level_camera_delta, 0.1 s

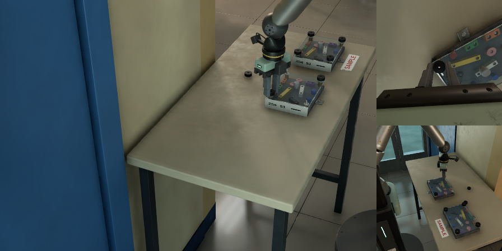R 235 994 1631, 0 100 0, 79 0 61, 24. Camera 1849, -1 57 82, 100 3 0

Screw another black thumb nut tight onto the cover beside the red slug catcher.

R501502499500558500476
